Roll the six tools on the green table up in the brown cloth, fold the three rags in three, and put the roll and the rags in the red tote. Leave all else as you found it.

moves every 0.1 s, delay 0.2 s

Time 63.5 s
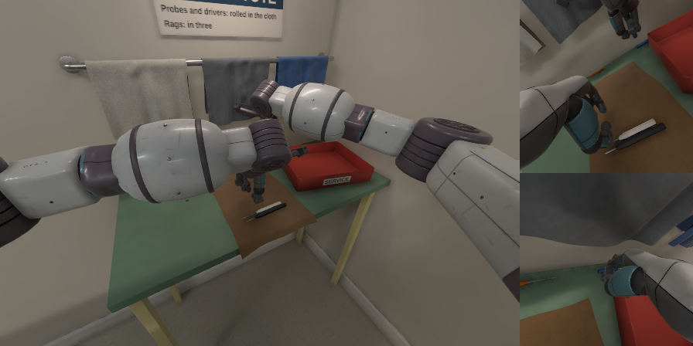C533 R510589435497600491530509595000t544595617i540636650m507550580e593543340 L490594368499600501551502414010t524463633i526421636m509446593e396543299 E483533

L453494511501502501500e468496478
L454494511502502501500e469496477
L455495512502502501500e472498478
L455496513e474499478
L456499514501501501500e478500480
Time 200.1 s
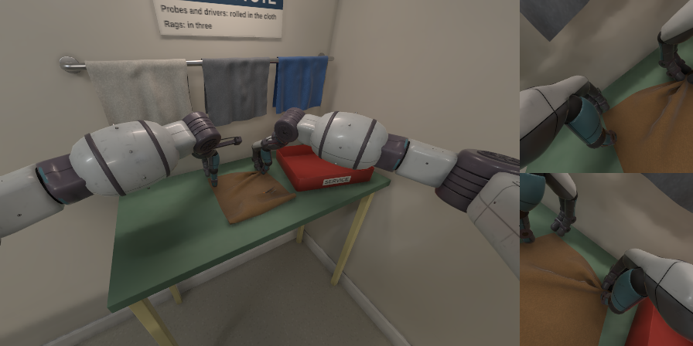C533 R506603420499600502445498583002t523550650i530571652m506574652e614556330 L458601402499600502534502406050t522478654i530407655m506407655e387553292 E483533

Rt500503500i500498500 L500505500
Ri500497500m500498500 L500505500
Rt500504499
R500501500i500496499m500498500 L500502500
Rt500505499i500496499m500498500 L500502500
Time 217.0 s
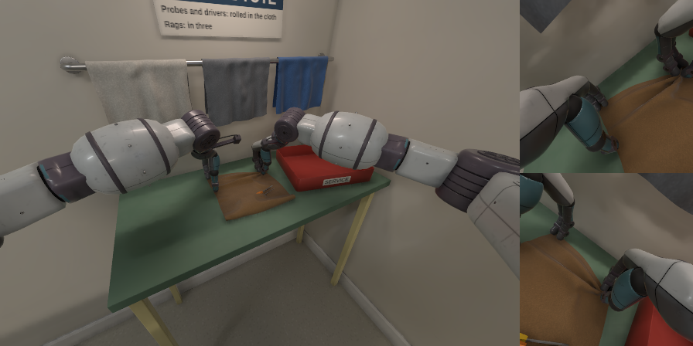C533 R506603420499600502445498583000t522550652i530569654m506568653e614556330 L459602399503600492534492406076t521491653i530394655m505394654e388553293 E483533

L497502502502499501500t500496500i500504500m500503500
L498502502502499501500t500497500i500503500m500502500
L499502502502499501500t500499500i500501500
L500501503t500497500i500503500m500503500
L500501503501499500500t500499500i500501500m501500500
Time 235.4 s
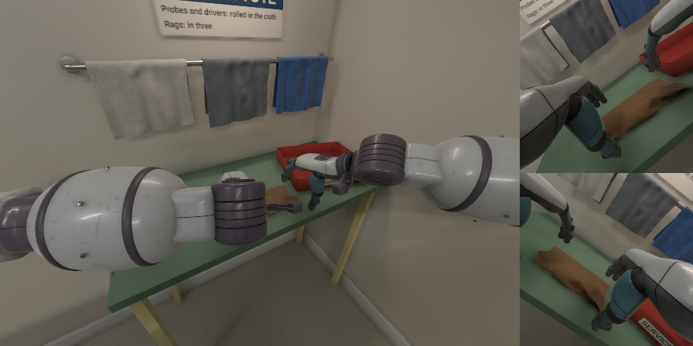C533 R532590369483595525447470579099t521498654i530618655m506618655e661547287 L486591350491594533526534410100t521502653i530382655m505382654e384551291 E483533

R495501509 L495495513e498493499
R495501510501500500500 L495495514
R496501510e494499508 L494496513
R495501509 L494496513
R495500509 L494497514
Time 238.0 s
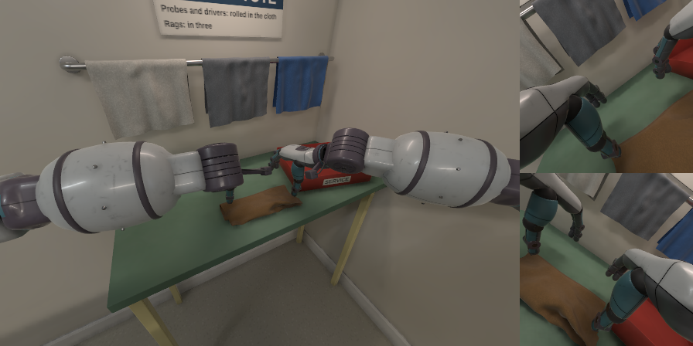C533 R523591387481594528448466578107t521494654i530622655m506621655e651552300 L475590377491594533526534410104t521505653i530380655m505380654e381549288 E483533

R498503503497500498500 L499504505497500499500t500504499i500495499
R498504503496500498500t500498500 L499505505497501499500
R498503502497500498500 L499505506496500499500
R497504502497500498500 L499505506496500499500
R498504503497500498500 L499504506497500499500
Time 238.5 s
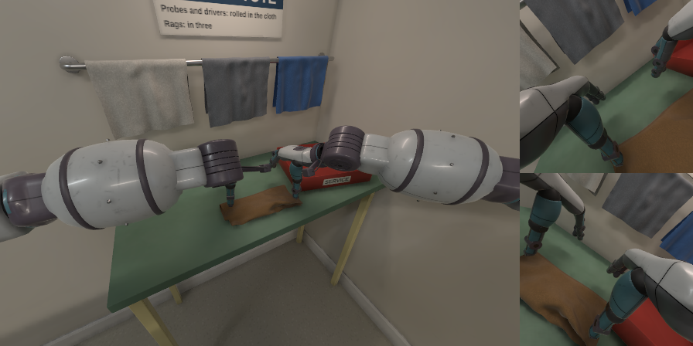C533 R522593388484596523447472580119t521486652i530628654m506630655e648553303 L475592378492596528526529408119t521513652i530370654m505370654e382549289 E483533

R498504503497500498500 L499504506497500499500
R498504502497500498500 L499505505497500499500
R498504502497500498500 L500505504497500499500
R499504501 L500505503498500499500e501499501
R500504501499500499500 L500505502
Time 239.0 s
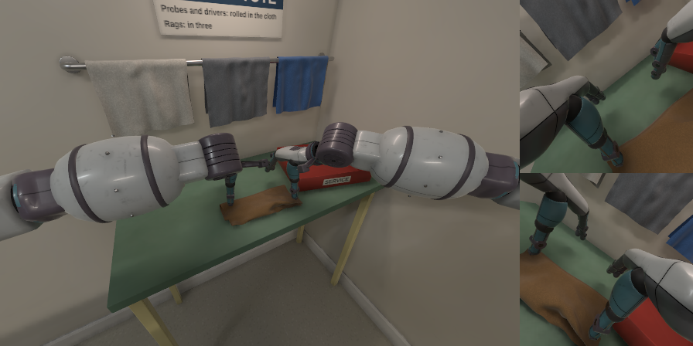C533 R521595389487598518446478581119t521486652i530628654m506630655e645553306 L474594381494597522527522406119t521513652i530370654m505370654e383550290 E483533

R500505500 L500506500
R500505500 L500506500
R500506499 L500505500
R501505500 L500505500
R501504500 L501504499
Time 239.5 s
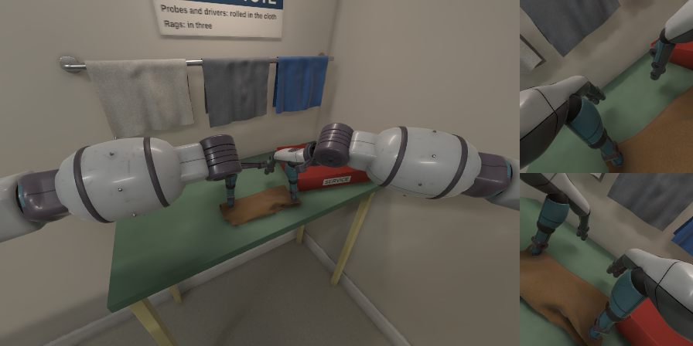C533 R521597389489598517446480582119t521486652i530628654m506630655e645554307 L474597382494598520527521406119t521513652i530370654m505370654e383551290 E483533

R501503499 L501503499
Re500497500 L501501498
R501501498 L502501496
R501500497 L503500494
R502500496 L504500493
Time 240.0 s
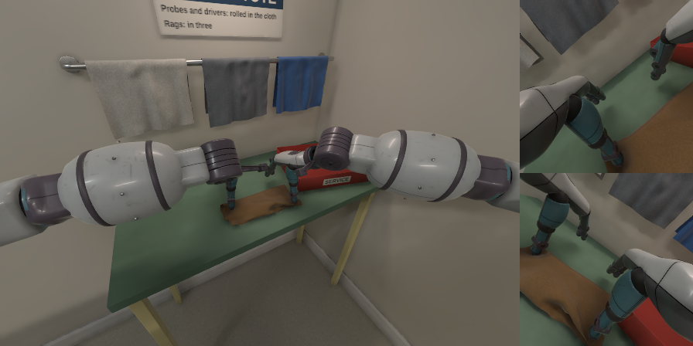C533 R522599388489598517446480582119t521486652i530628654m506630655e645553306 L475598381494598520527521406119t521513652i530370654m505370654e383552290 E483533

R503499495 L504500492
R503500495 L504501492
R502500495 L504500491e500497500
R502500495 L504500491
R502500495 L504500492t501501500
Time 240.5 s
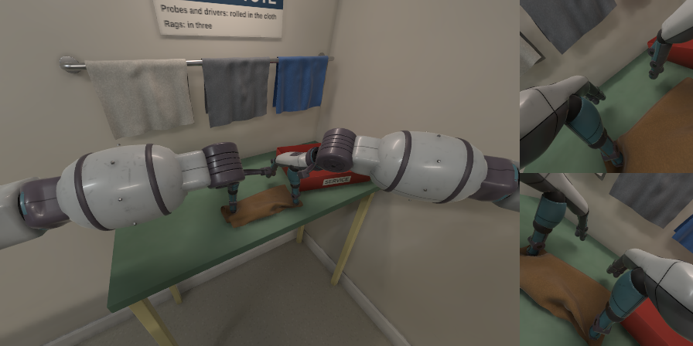C533 R523599386489598517446480582119t521486652i530628654m506630655e647553305 L477599377494598521527521406119t521513652i530370654m505370654e383552290 E483533

R503500496 L504501492
R502500497 L504500494
R502500497 L503500496
L502500497
hold
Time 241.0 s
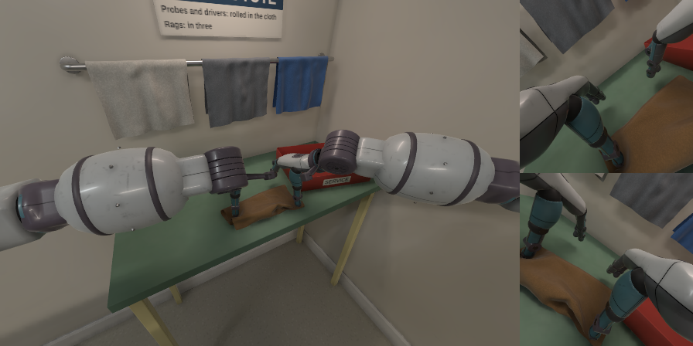C533 R524599384489598517446480581119t521486652i530628654m506630655e648553303 L479599373494598521527521406119t522514652i530370654m505370654e383552290 E483533

hold
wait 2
R500500499 L500500499
L501500498
R501500498 L502500497
R502500497 L503500495
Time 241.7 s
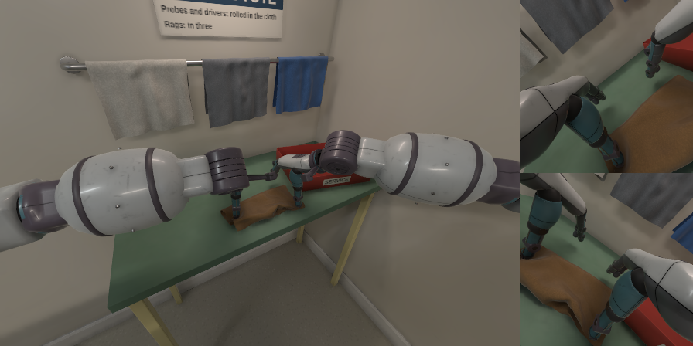C533 R524599384489598517446480582119t521486652i530628654m506630655e649553303 L479599373494598520527521406119t522514652i530370654m505370654e383552290 E483533

R502500496 L503500494
R502500496 L504500493
R502500496 L504500493
R503500496 L504500492e501497501
R503500496 L504500492
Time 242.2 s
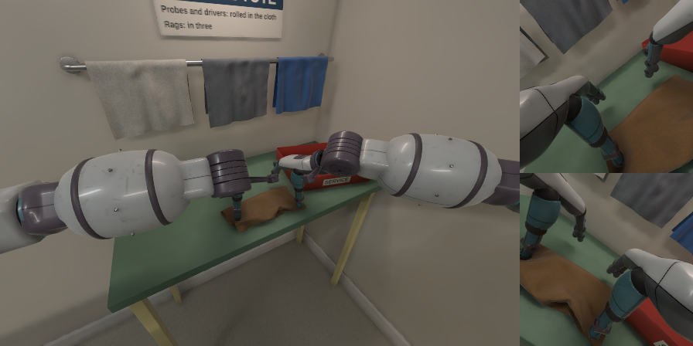C533 R525599382489598517446480582119t521486652i530628654m506630655e650552302 L481599370494598521527521406119t522514652i530370654m505370654e384553290 E483533

R502500495 L504500492t499500500
R502500496 L504501493
R502500496 L503501493
R502501496 L503501493
R502501496 L503501494
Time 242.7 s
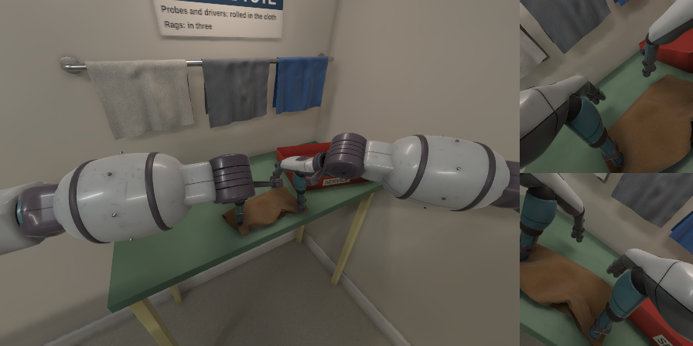C533 R526599380489598517446480582119t521486652i530628654m506630655e651552300 L483599366494598521527521406119t521513652i530370654m505370654e384553290 E483533

R502500497 L503501495
R501500498 L502501496
L501500498
R500501499
L500500500
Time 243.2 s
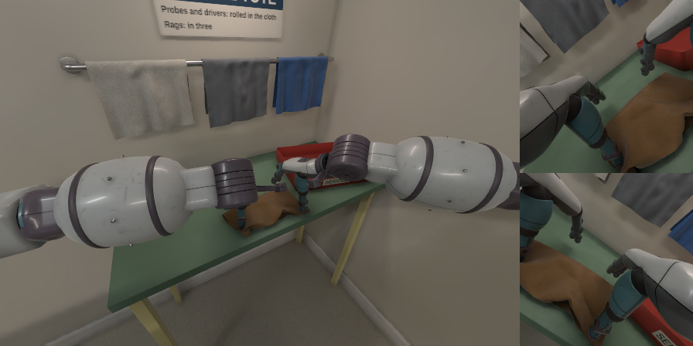C533 R527599378489598517446480582119t521486652i530628654m506630655e652552299 L484599363494598520527521406119t521514652i530370654m505370654e384554290 E483533

R501500500
hold
hold
R500499500 L500499500
R500498500 L500497500
R500495500 L500494501
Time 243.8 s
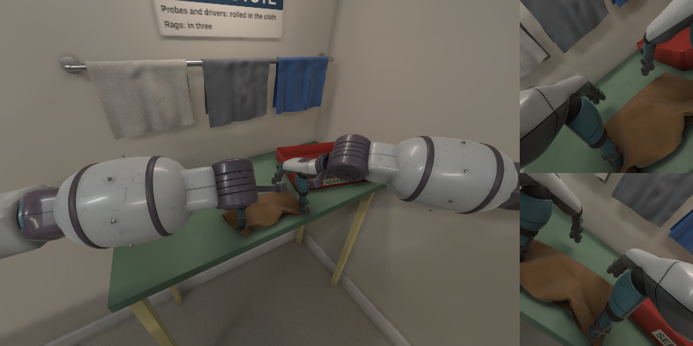C533 R527599378489598517446480582119t521486652i530628654m506630655e652552299 L484599363494598520527521406119t521514652i530370654m505370654e384554290 E483533

R500493500t500506502i500498501m500499500 L500492501e499492501
R500491500t500509502i500494501m500495500 L499490501
R500491499t500512501i500491500m500492500 L498489501
R500492499500501500500t500511500i500491500m500490500 L496489500499500500500
R500493499t500509500i500491500m500490500 L495490498
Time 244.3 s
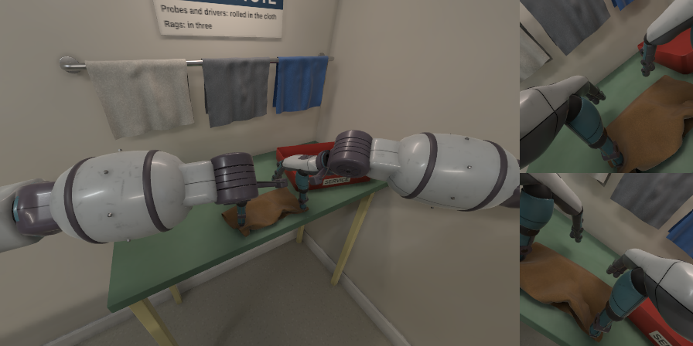C533 R527597378489598517446480581115t522491653i530625655m506628655e652551299 L484596363494598520527521406119t521514652i530370654m505370654e384551291 E483533

R500494498499502499500t500509500i500491500m500489500 L493490496499500499500
R500496497499503499500t500510500i500490500m500489500 L492491495498500499500
R500497496499503499500t500510500i500490500m500489500 L490491494
R500497496499503499500t500509500i500489500m500490500 L490492494498500500500
R500497496498503499500t500509500i500489500m500490500 L490492494498500499500e489492492
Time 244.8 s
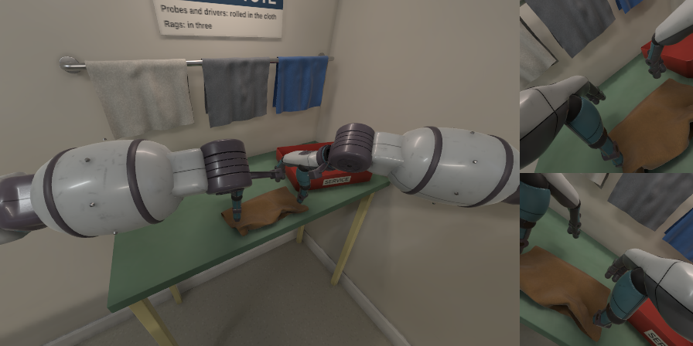C533 R527593377490598516448481583082t522508654i530609655m506611655e652550299 L481591362495598519527519406119t521514652i530370654m505370654e382549289 E483533

R499497496t500508500i500496500m500489500e499496502 L490492494498500499500
R499497497499503499500t500501500i500496500m500495500 L489492494498500500500
R500497497499503499500t500502500i500497500m500496500 L491493494498500500500
R500499496499503499500t500499500i500499500m500499500 L493494495
R500499496499503499500t500504499i500497499m500497499 L494495497499500499500
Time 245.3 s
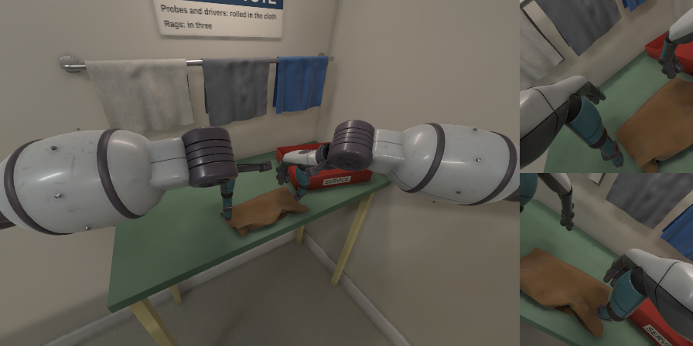C533 R527591375492599514453484587056t522520654i530596655m506595655e651549301 L475586358496599515527516405119t521514652i530370654m505370654e376545284 E483533

R498499496499503499500t500501500i500499500m500499500 L496497498
R498500497499503500500t500502500i500498500 L498499499499500500500
R498501497498503500500i500500501
R499501497i500500499
R498500496499502499500i500501500
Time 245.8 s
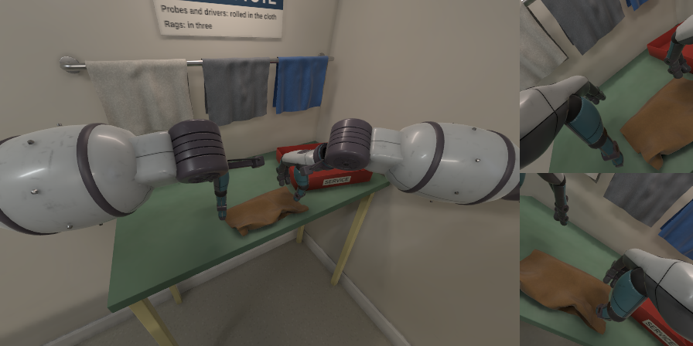C533 R527591373493599513457486589051t522522653i530593655m506593655e650549302 L473585357497599514527514405119t521514652i530370654m505370654e374545283 E483533

R498500496499503499500
R498501496499503499500
R499501497499503499500i500499500
R499501497499503500500
R498500497499503500500
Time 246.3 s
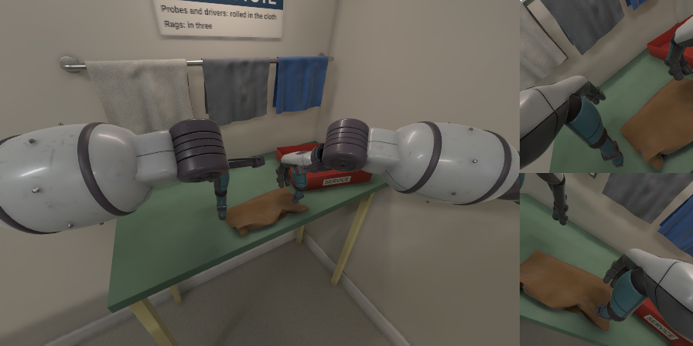C533 R526592371495599511461488591051t522522654i530594655m506593655e648550304 L473585357496599513527514405119t521514652i530370654m505370654e374544283 E483533

R498501496499503499500
R498501496499503499500
R499501496499503499500
R498501496499502500500
R498501497499502500500
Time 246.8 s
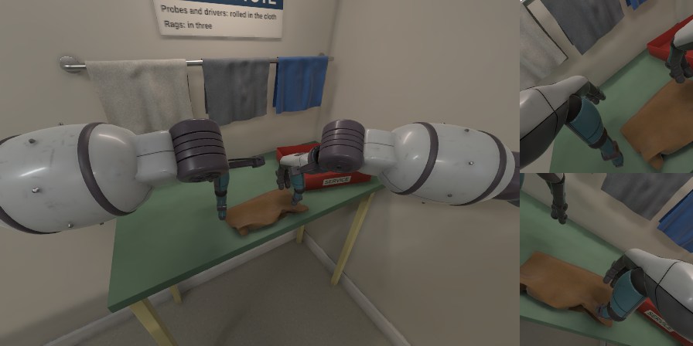C533 R525592369496599509467490594050t522522654i530593655m506593655e647550305 L473585357496599513527514405119t521514652i530370654m505370654e374544283 E483533

R499501498499502499500
R499500498
R499500499499501500500
hold
hold
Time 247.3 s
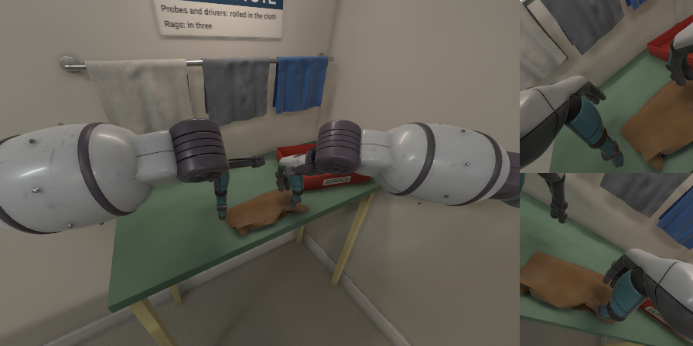C533 R525592367497600508469491595050t522522654i530593655m506593655e646551307 L473585357496599513527514405119t521514652i530370654m505370654e374544283 E483533

R501501499t500502500i500498500m500498500
R501502498t500505500i500494500m500495500
R502503498500499500500t499505500m500495500
R503504497t499505500i500496500m500495500
R504505496500499500500t500503499i500498499m500499499
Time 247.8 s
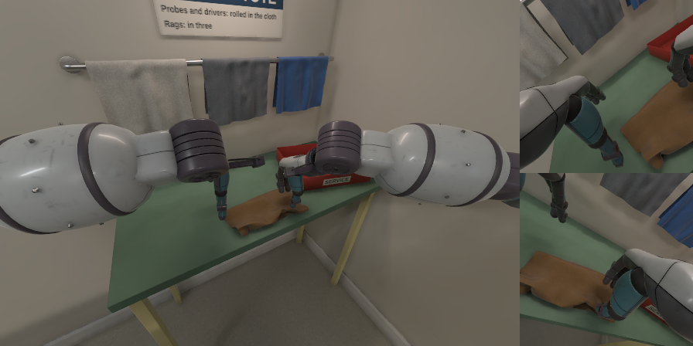C533 R525593367497600508470492595044t522525654i530589655m506590655e646551306 L473585357496599513527514405119t521514652i530370654m505370654e374544283 E483533

R504506495500498500500t501507498i500495499m500497499
R504506496t500501500i500499500m500499500
R504507497500499500500t500504500i500497500m500498500
R503507497t500508499i500495499m500497500
R502507498500499500500t500498500i500502500m500501500
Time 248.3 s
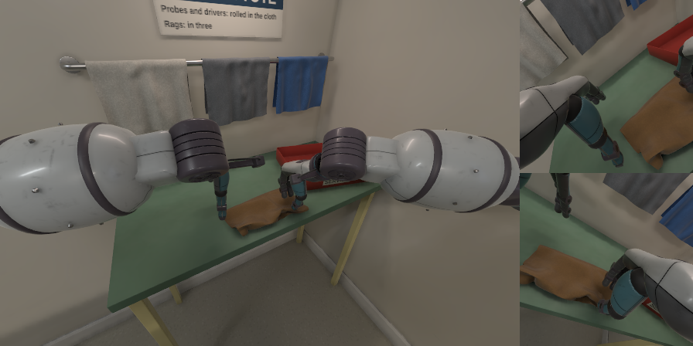C533 R527596365497600508467492594033t522531653i530584654m506586654e648551304 L473584357496599513527514405119t521514652i530370654m505370654e374544283 E483533

R501506499
R500506500t500496501i500502501m500500501
R500506500
R500506500i500499500m500499500e500499500
R500505500m500499500e500498500
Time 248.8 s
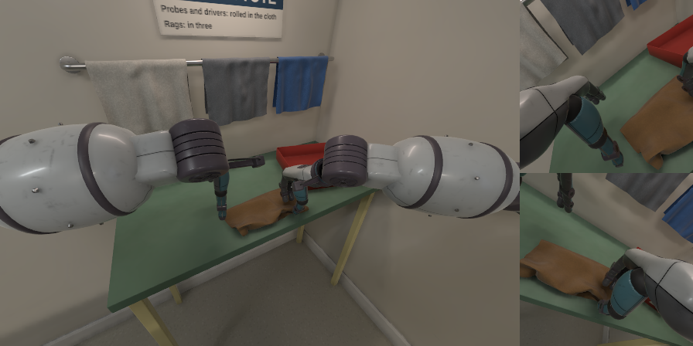C533 R527599364497600508466492594034t522531653i530585655m506585655e649552302 L473585357496599513527514405119t521514652i530370654m505370654e374544283 E483533

R500503499t500504499i500498499m500498499
R500502498t500501500i500499500m500498500
R501502498t500504500i500497500m500496500
R501501498m500496500
R501500498t500503500i500496500m500495500
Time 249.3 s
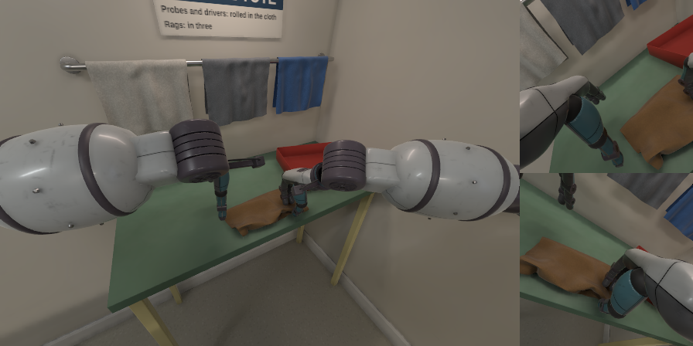C533 R528601364497600508466492594028t522534653i530582654m506582654e650552302 L473585357496599513527514405119t521514652i530370654m505370654e374545283 E483533

R501500498t500503500i500497500m500496500
R501500498t499503500i500496500m500496500
R501500498t499503500i500496500m500497500
R501500498t500503500i500496500m500496500
R501500497t500504500i500496500
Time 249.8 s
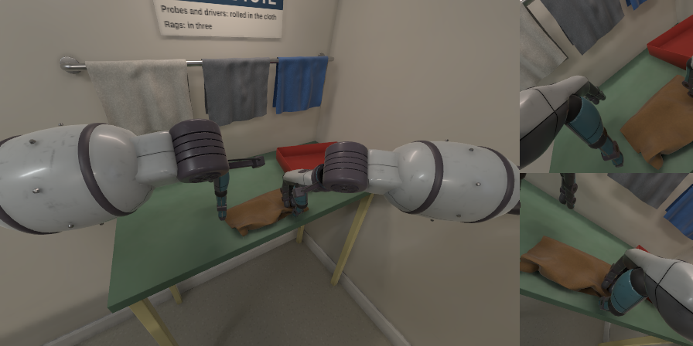C533 R528601363497600508466492594017t521539653i530577654m506575654e650552301 L473585357496599513527514405119t521514652i530370654m505370654e374545283 E483533

Rt500504500i500496500m499496500
R501500498t500504500i500496500
R501500498t500504500i500496500m500496500
R501501497t500504500i500496500m500495500
Rt500504500i500496500m500495500
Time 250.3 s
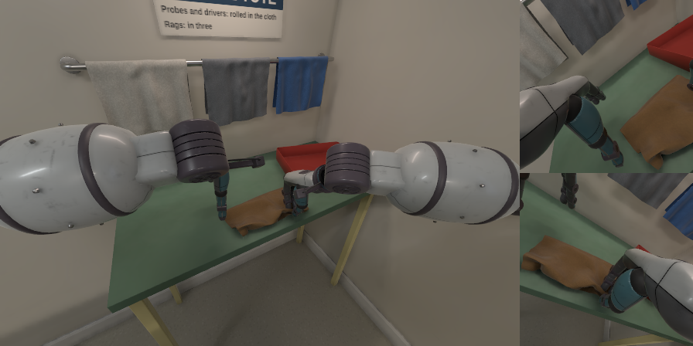C533 R529601362497600508466492594006t522544653i530571654m505571655e651552301 L473585357496599513527514405119t521514652i530370654m505370654e374545283 E483533

R501500498t500504500i500495500m500495500
R501500498t500504500i500495500m500494500
R500500498t500504500i500494500
Rt500506500i500494499
R500500499t500504499i500496499m500498499
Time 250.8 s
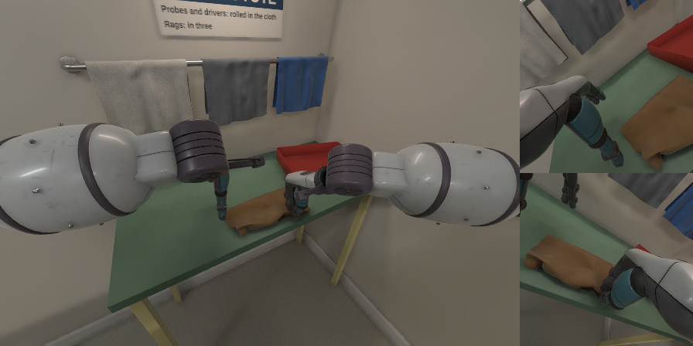C533 R529602360497600508466492594000t521547654i530566656m505562655e651552300 L473585357496599513527514405119t521514652i530370654m505370654e374545283 E483533

Rt501511496i499492497m501497498
Rt501516494i499488495m501495497
Rt502519494i499486495m501495498
Rm500495498
hold
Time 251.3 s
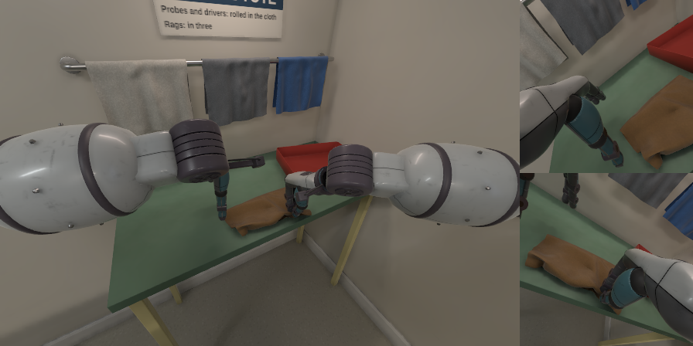C533 R529602360497600508466492594000t521548654i530565656m506561654e651552300 L473585357496599513527514405119t521514652i530370654m505370654e374545283 E483533

hold
R500499500
R500498500
R501496500
R501494499
R501492499
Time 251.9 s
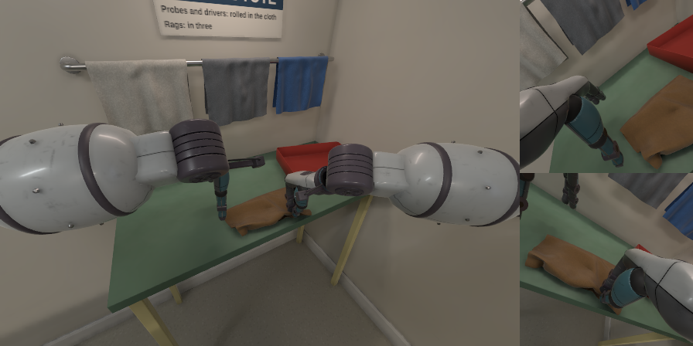C533 R529601360497600508466492594000t521548654i530565656m505560654e651551300 L473585357496599513527514405119t521514652i530370654m505370654e374545283 E483533

R501492499
R502492499
R502491498501499500500
R502491498501497500500
R502491498501495501500
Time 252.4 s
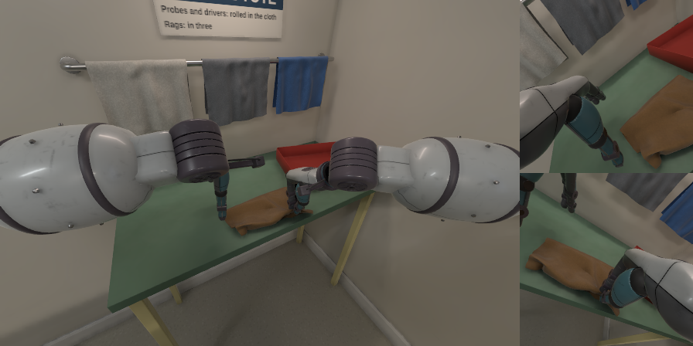C533 R530597360497600508466492594000t521548654i530565656m505560654e652550299 L473585357496599513527514405119t521514652i530370654m505370654e374545283 E483533

R503491498502495501500
R503490497502494501500
R503492497502494501500
R503493498502495501500
R502496498501497501500
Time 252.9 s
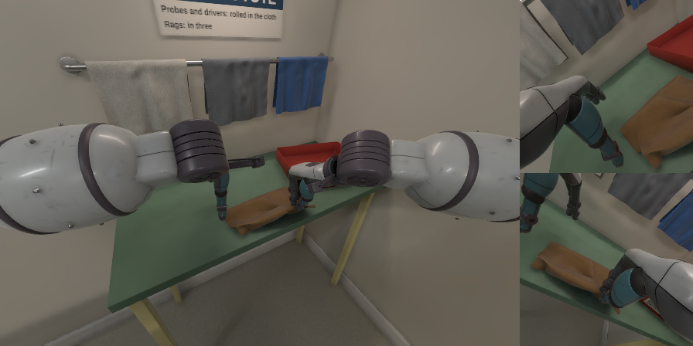C533 R531592358495599511458488590000t521548654i530565656m505560654e656548294 L473585357496599513527514405119t521514652i530370654m505370654e374545283 E483533

R501497499500498501500
hold
hold
hold
hold
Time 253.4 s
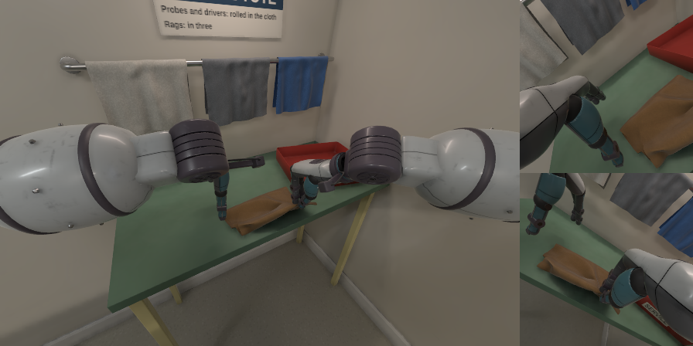C533 R531590358493599512454487588000t521548654i530565656m505560654e657547292 L473585357496599513527514405119t521514652i530370654m505370654e374545283 E483533

L501500502
L503501504501501499500
L506503506502502498500
L508505508502502498500
L511506511502503498500
L513506513503503497500
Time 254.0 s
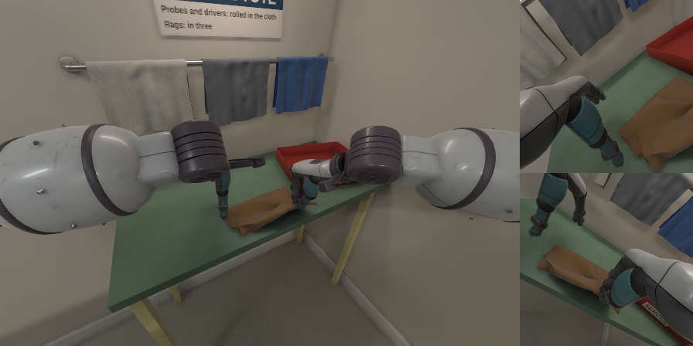C533 R531590358493599512454487588000t521548654i530565656m505560654e657547292 L475585359498599515525515404119t521514652i530370654m505370654e375546284 E483533

L513506514504503497500
L513506514504504496500e504507503
L513507513504504496500e504506503
L512506513503504497500
L512507511503503497500
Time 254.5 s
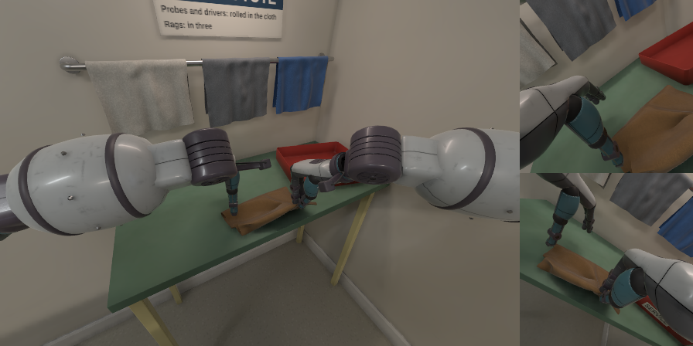C533 R531590358493599512454487588000t521548654i530565656m505560654e657547292 L482588366504598520521519404119t521514652i530370654m505370654e378550286 E483533

L511507509503503497500
L509508504
L506508500502501499500
L505509496
L504509495
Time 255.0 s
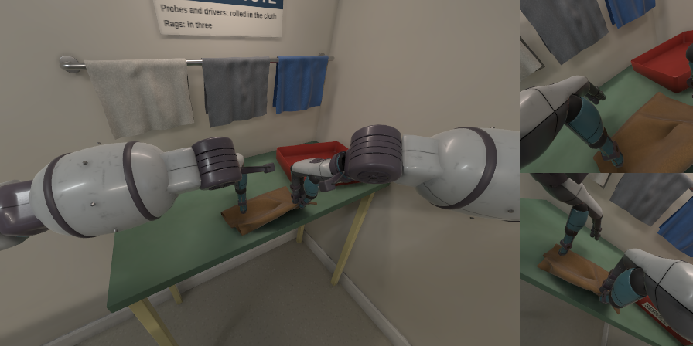C533 R532590358493599512454487588000t521548654i530565656m505560654e657547292 L487592370509597524517522404119t521514652i530370654m505370654e380554287 E483533

L505507493
L505506492
L505505492e500501500
L505504492e501499501
L506503490
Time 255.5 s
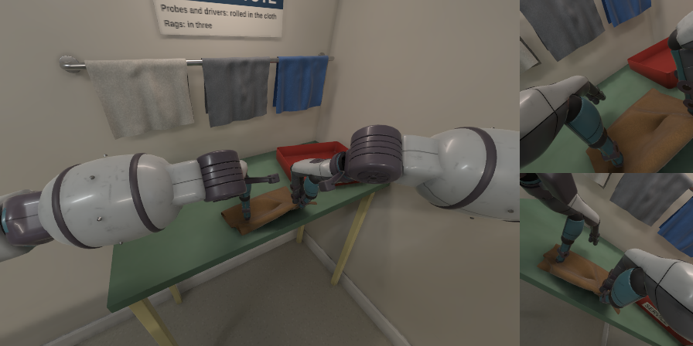C533 R531590358493599512454487588000t521548654i530565656m505560654e657547292 L490596367510596525517523404119t521514652i530370654m505370654e381557287 E483533

L506503489
L507502488
L507501487501500500500
L508501486
L508502486502500500500e503501502
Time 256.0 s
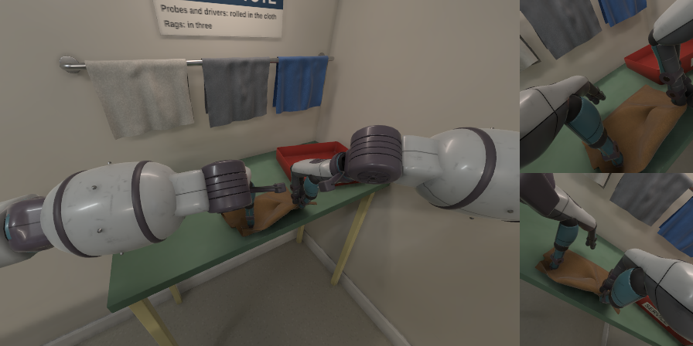C533 R531590358493599512454487588000t521548654i530565656m505560654e657547292 L493597361510596525517523404119t521514652i530370654m505370654e382558288 E483533

L508502486
L508501485502500501500
L508501486
L508501486502500500500
L507502487503500500500
